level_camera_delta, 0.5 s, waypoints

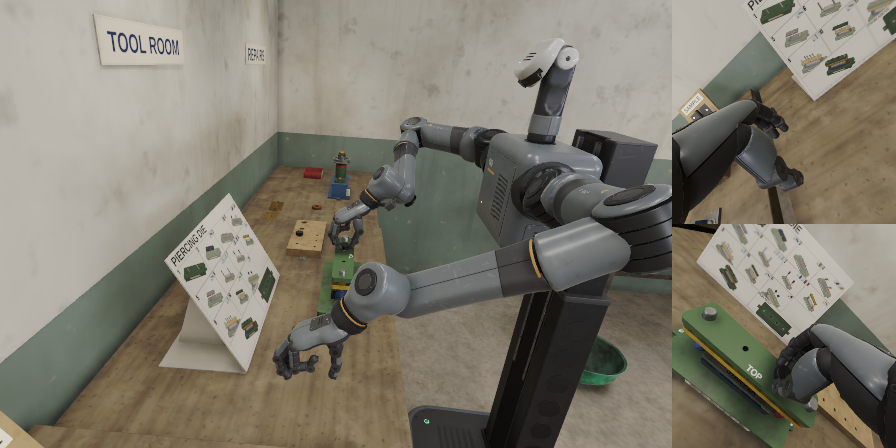R 58 489 1039, -1 100 1, -100 -1 -8, 20, tips 17 29 123, 25 64 124, 6 65 125, -13 41 60. L -15 520 560, 0 100 0, 100 0 -6, 65, tips 17 -6 123, 27 -87 125, 6 -87 125, -13 -40 66. Base. Camera 633, 2 38 92, 100 -6 0

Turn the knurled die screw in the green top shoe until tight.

R497499501499591502486t500502499i500498500m500497499r500500500 L500500500499500499500t500500500i500500500m500499499r500500499 B500500500
